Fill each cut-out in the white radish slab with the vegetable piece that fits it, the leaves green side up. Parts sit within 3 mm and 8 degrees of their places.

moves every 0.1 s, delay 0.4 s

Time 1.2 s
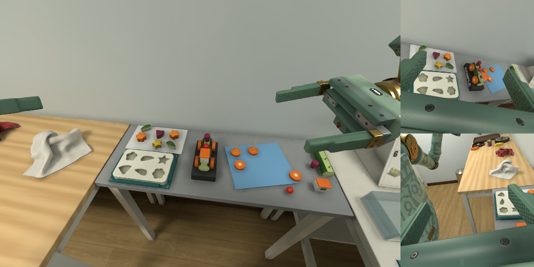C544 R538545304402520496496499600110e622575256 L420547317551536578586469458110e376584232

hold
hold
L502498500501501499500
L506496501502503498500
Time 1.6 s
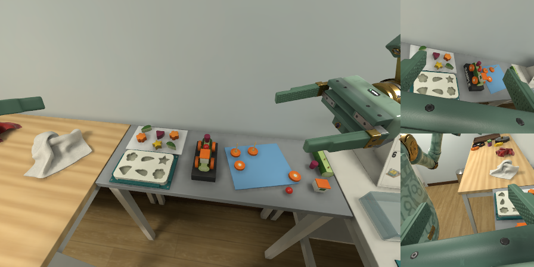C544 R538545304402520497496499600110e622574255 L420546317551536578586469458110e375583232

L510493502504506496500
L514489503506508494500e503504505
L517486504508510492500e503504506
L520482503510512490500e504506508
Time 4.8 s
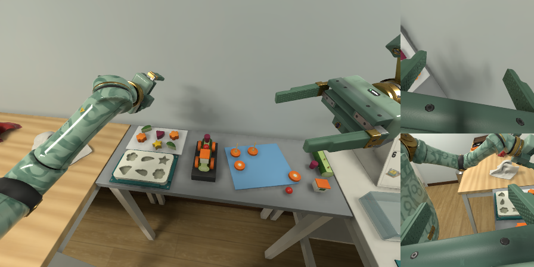C544 R538545304402520497496499600110e622574255 L457584379508555583569437535110e404584289

L490511487489506518500
L491508489491505516500
L492505492493504513500
L494503494495503510500
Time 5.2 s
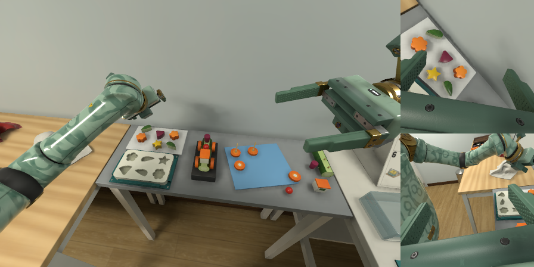C544 R538545304402520497496499600110e622574255 L452593371490573568590477537110e405581292

L496502496496503507500
L498501497498502504500
hold
hold
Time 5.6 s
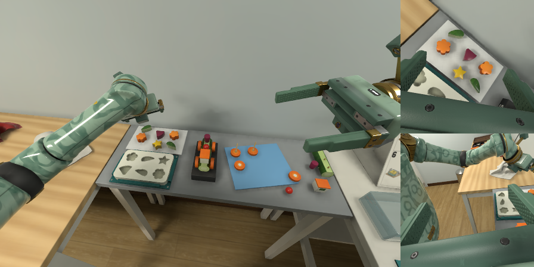C544 R538545304402520497496499600110e622574255 L449595368482576562594496533110e405579294

hold
L501500499
L502500497 B502502500
L503500494 B505504500
L504500493 B507505500
L505500491 B509507500
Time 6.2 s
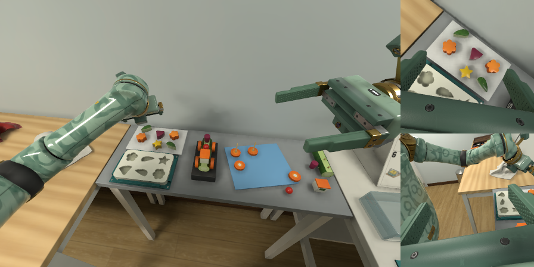C544 R538545304402520497496499600110e622574255 L449596368480576561595500531110e405579294

L507499488e505506498 B510508500
L507500487 B511508500
L507500487 B511509500
L508500488 B511509500
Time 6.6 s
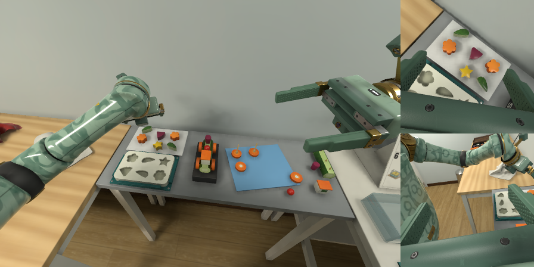C544 R538545304402520497496499600110e622574256 L450596365480576561595500531110e405580294

L507500489 B511508500
L506500490 B509507500
L505500492 B507506500
L503499493 B506504500
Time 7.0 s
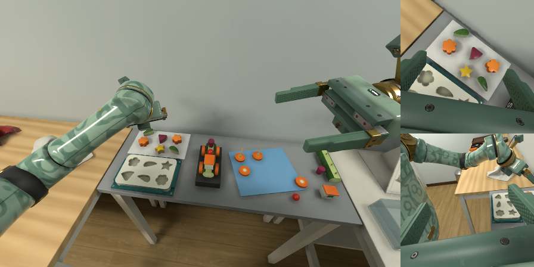C544 R538545304402520497496499600110e622574256 L453596360480576561595500531110e407582293

B503502500
L501500499
hold
hold
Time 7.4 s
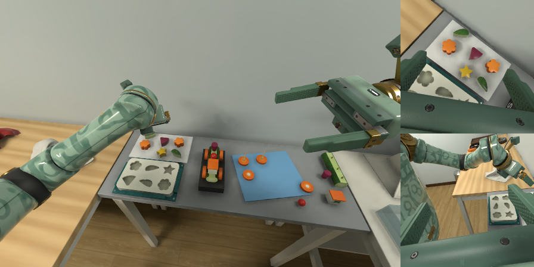C544 R538545304402520497496499600110e622574256 L456596356480576562595499531110e408583292

hold
hold
L501508504
L502519509500499500460
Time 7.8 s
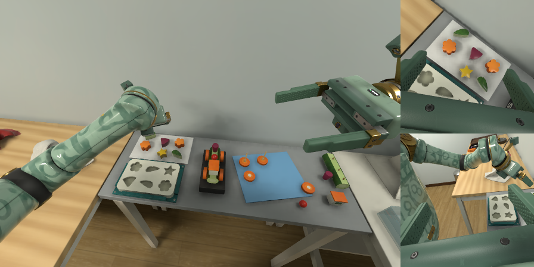C544 R538545304402520497496499600110e622574255 L456596356480576561595500531110e408583292

L503532513500497500460
L504540516500496500463
L504547515500496500500
L503550511500497500500
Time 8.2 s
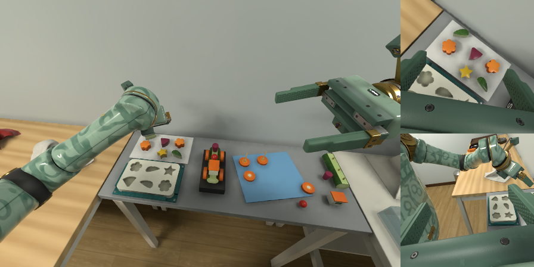C544 R538545304402520497496499600110e622574255 L456598357480576561595500532105e409584292

L502545506500498500500
L500535503
L500521501
L500510500
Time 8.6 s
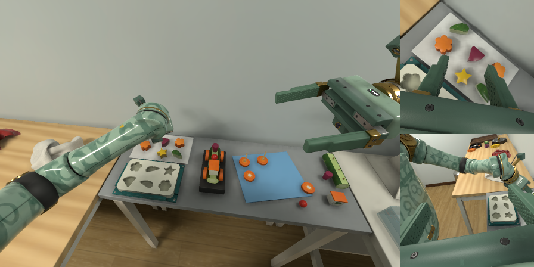C544 R538545304402520497496499600110e622574255 L458619364476577559593501537052e413588291

hold
L500501499
hold
hold
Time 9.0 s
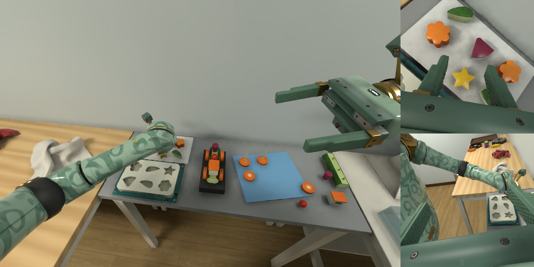C544 R538545304402520497496499600110e622574255 L458629365475577559592500538052e414590289

L500508499
L500516499
L501517500
L501514500
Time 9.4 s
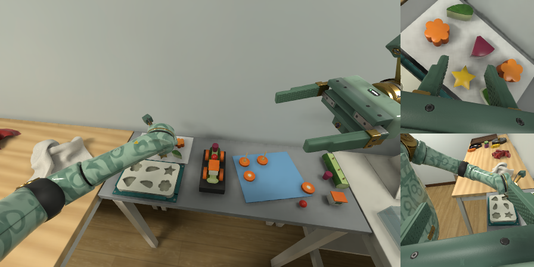C544 R538545304402520497496499600110e622574255 L458630365476577559593500538052e414590289

L500510499
L499506499
hold
hold
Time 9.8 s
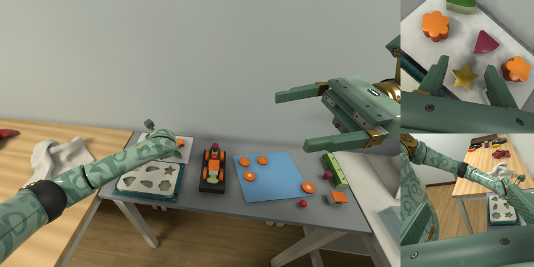C544 R538545304402520497496499600110e622574255 L458637365476577559593500538052e415591288

hold
L500500500500500499480
hold
hold
L500499499
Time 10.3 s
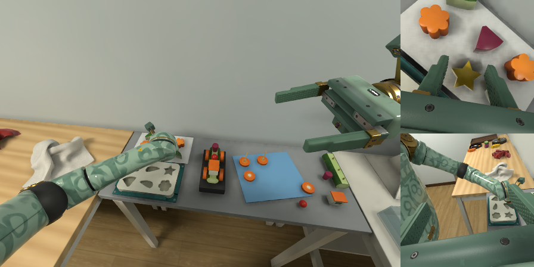C544 R538545304402520497496499600110e622574255 L458639365476577559593500538052e415592288

hold
hold
L500500500500500500490
hold
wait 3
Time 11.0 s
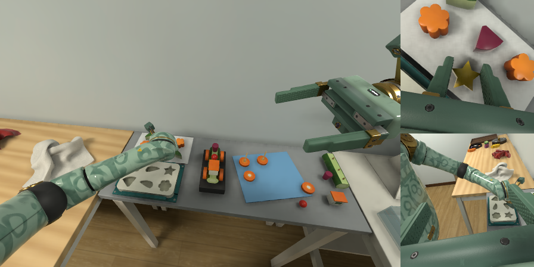C544 R538545304402520497496499600110e622574255 L458639365476577559593500538038e414592288

L500489499
L501478497500502501500
L505470489500508501500
L511469478500515500500
L518477466500523500500
L522489458500529500500
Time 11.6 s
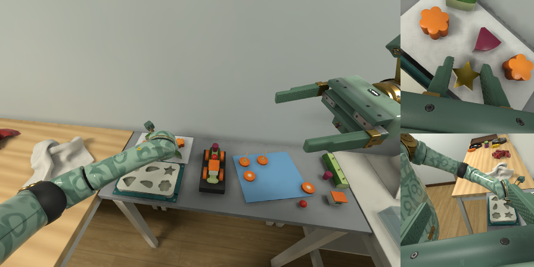C544 R538545304402520497496499600110e622574255 L459633364477577560594500535038e413591288

L520503462500527500500
L515511471500520500500
L509511484500511500500
L504507495
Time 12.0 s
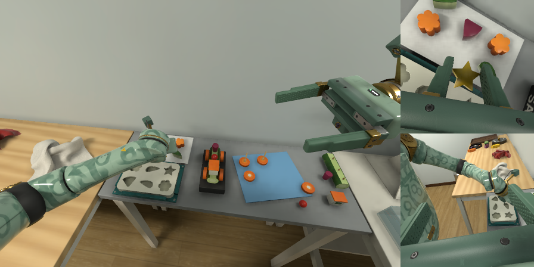C544 R538545304402520497496499600110e622574255 L467625349499577564600500501038e403588285

L500504499
hold
hold
hold
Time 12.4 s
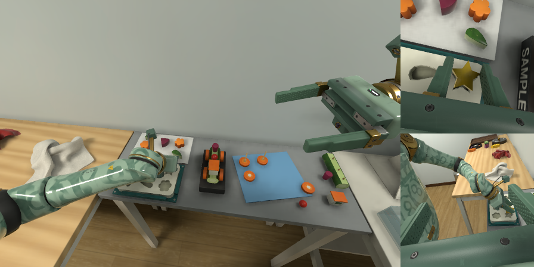C544 R538545304402520497496499600110e622574255 L470628344508577564599500487038e399588281

L501505499500501500500
L502511498
L501511498
L500507499
L500506500
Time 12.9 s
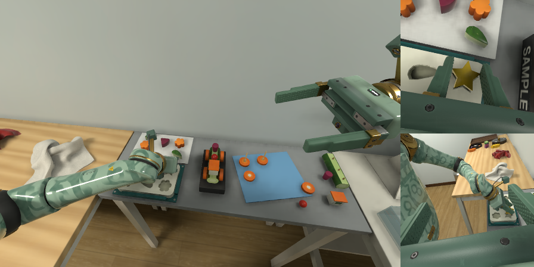C544 R538545304402520497496499600110e622574255 L470629343508577564599500487038e399588281

L500507500
L500507500
L500506499500500500511
hold
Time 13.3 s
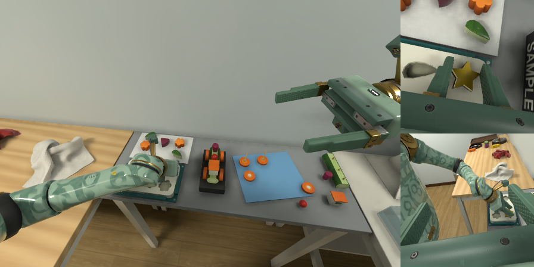C544 R538545304402520497496499600110e622574255 L470633343508577564599500486038e399589280

L500501499
L500500500
hold
hold
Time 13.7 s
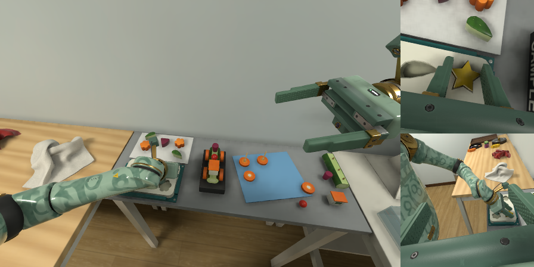C544 R538545304402520497496499600110e622574255 L470636343508577564599500487049e400590280

hold
L500491499
L498484501500499500500
L489483511500494500500
L479486521500488500500
L471489529500484500500
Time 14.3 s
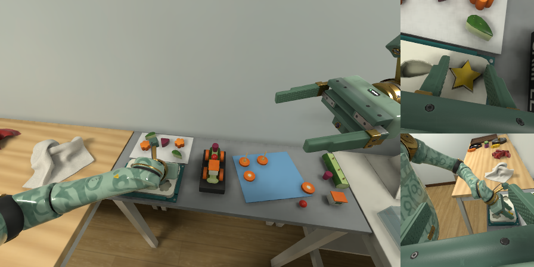C544 R538545304402520497496499600110e622574255 L470635343508577564599500486049e399590280

L467492533500482500500
L465495534501480500500
L465497533501480500500
L466498532500481500500
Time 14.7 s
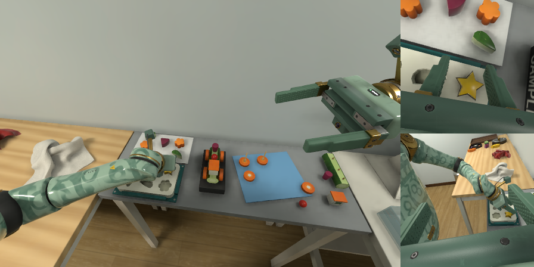C544 R538545304402520497496499600110e622574255 L462629351499577564600500502049e399587282

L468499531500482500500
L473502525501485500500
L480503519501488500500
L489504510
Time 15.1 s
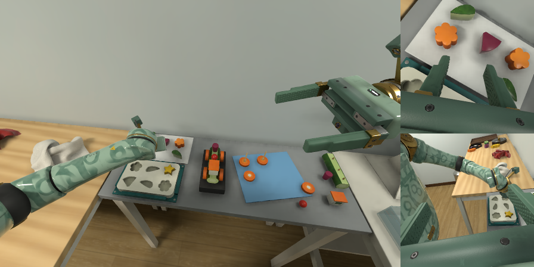C544 R538545304402520497496499600110e622574255 L449628364483576562596500527049e402586286

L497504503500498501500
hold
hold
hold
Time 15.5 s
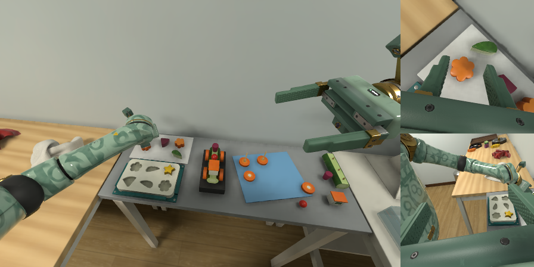C544 R538545304402520497496499600110e622574255 L439629374471576558589499546049e406585289

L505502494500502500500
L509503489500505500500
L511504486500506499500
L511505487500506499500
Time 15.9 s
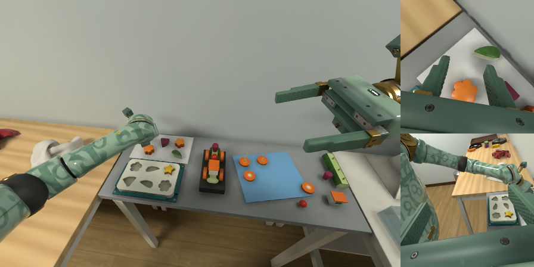C544 R538545304402520497496499600110e622574255 L438630374470576557589500546049e406585289

L507508492
L503511497
L501513499
L500513500
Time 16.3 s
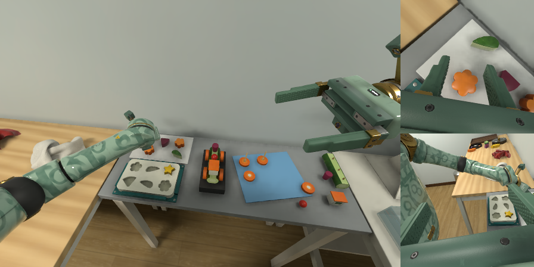C544 R538545304402520497496499600110e622574255 L443632369475576560592500539049e404587287

L500510500
L500505500
hold
L500500499
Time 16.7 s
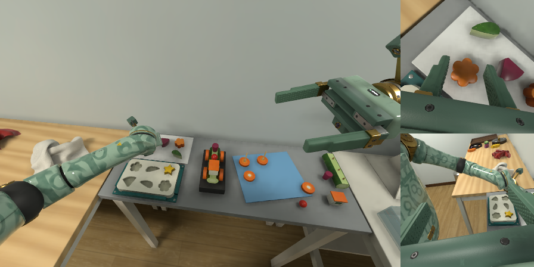C544 R538545304402520497496499600110e622574255 L444637368475576560592500538049e405588286

L500500499500500500481
hold
hold
hold
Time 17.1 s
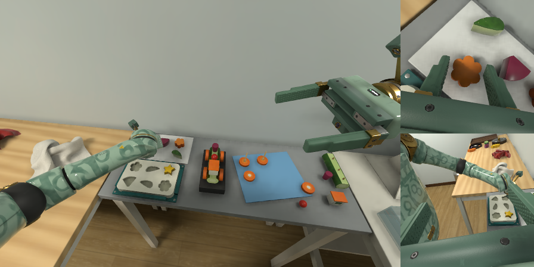C544 R538545304402520497496499600110e622574255 L444639368476576560592500538049e405588286

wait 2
L500490500500501500490
L501480497500502500500
L507474486500508500500
L515475474500515501500
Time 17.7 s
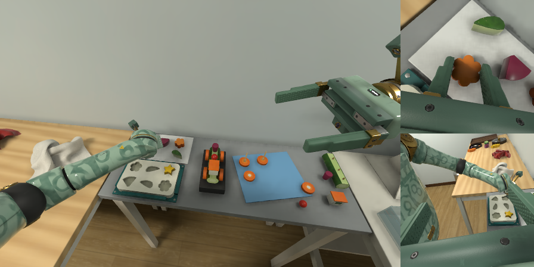C544 R538545304402520497496499600110e622574255 L444638368476577560592500538037e405589286

L521481463500522501500
L525488456500526500500
L527494452500528500500
L528497452500528500500
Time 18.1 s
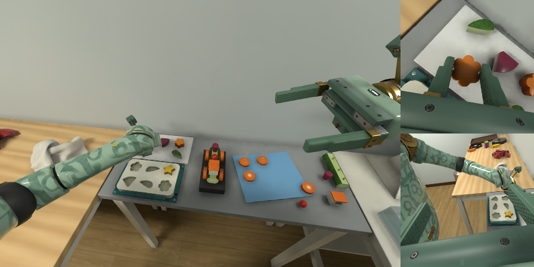C544 R538545304402520497496499600110e622574255 L448628361485576563597500523037e400586284

L528501452500528500500
L527505453499527500500
L522509461499523499500
L516510471500517499500
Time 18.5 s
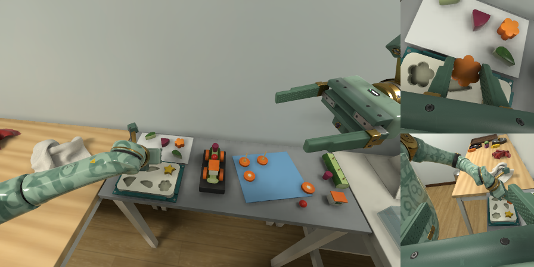C544 R538545304402520497496499600110e622574255 L460625341511576564599501483037e389582277

L509509483500509500500
L503506494
hold
L500501499
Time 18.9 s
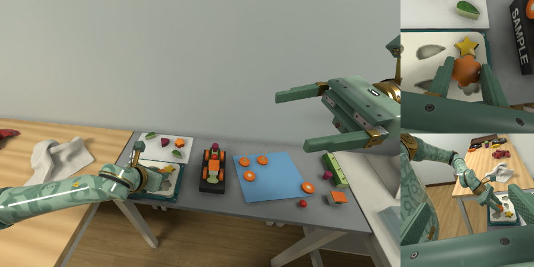C544 R538545304402520497496499600110e622574255 L468628327528576558590500456037e384581272

L500500499
hold
L500501500
L500504500
